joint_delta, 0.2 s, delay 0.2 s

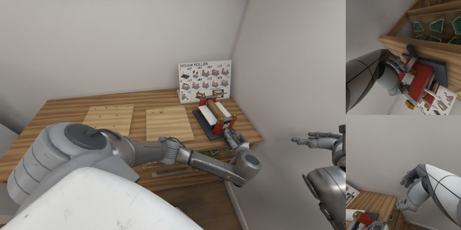R joints 27 35 -30 140 6 -101 111, 586 -190 308, 50 51 -70, 70 -71 -1, 50, tips 13 18 134, 25 84 135, 6 84 136, -11 84 132. L joints 37 6 -70 80 -32 -93 -19, 633 32 101, 58 81 -4, -67 51 54, 42, tips 14 -21 134, 25 -78 134, 7 -81 135, -11 -43 71. Torso joints 850. Base. Head 36 47. Camera 117 41 689, 55 41 -73, 59 -81 0

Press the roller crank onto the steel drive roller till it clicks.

R502499498498500500500499t500500500i500500500m500500500r500500500 L501495500488495493503503t500500500i500493502m500500500r500500500 B500500501 E499500
